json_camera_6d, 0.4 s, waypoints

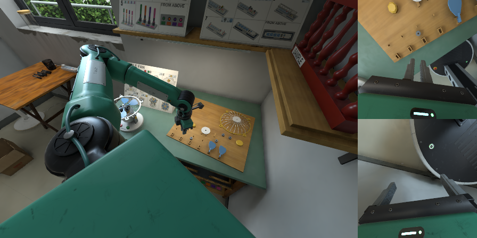R 118 978 521, -1 65 76, -8 -75 65, 110. L 26 63 690, -1 66 75, 33 71 -62, 14. Base. Head 46 49. Camera 1472, 0 -66 -75
{"right": {"position": [0.118, 0.978, 0.521], "rotation": [-0.997, 0.056, -0.059, -0.081, -0.755, 0.651], "gripper": 0.110}, "left": {"position": [0.026, 0.063, 0.690], "rotation": [0.945, -0.244, 0.220, 0.328, 0.712, -0.621], "gripper": 0.014}, "base": [0.000, 0.000, 0.000], "head": [0.801, 0.848]}

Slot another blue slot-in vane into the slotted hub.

{"right": {"position": [0.119, 0.978, 0.521], "rotation": [-0.997, 0.056, -0.059, -0.081, -0.755, 0.651], "gripper": 0.110}, "left": {"position": [0.132, 0.117, 0.685], "rotation": [0.666, -0.558, 0.496, 0.746, 0.502, -0.437], "gripper": 0.014}, "base": [0.000, 0.000, 0.000], "head": [0.799, 0.849]}
